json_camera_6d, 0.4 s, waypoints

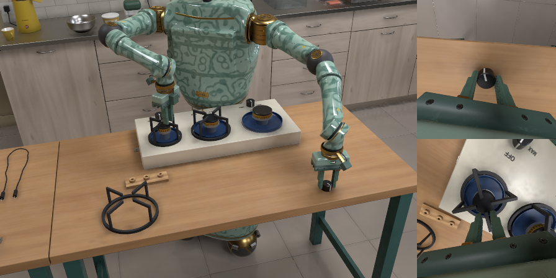R -150 -73 1630, 3 84 54, 52 -47 71, 18. L 398 151 1472, 3 85 53, -100 7 -5, 34. Base. Camera 947, -4 -85 -53
{"right": {"position": [-0.150, -0.073, 1.630], "rotation": [-0.856, -0.254, 0.450, 0.516, -0.475, 0.713], "gripper": 0.018}, "left": {"position": [0.398, 0.151, 1.472], "rotation": [0.079, 0.528, -0.845, -0.996, 0.070, -0.049], "gripper": 0.034}, "base": [0.000, 0.000, 0.000]}

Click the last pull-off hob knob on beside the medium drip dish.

{"right": {"position": [-0.151, -0.088, 1.621], "rotation": [-0.856, -0.255, 0.450, 0.516, -0.476, 0.713], "gripper": 0.018}, "left": {"position": [0.393, 0.019, 1.390], "rotation": [0.078, 0.527, -0.846, -0.996, 0.070, -0.049], "gripper": 0.024}, "base": [0.000, 0.000, 0.000]}
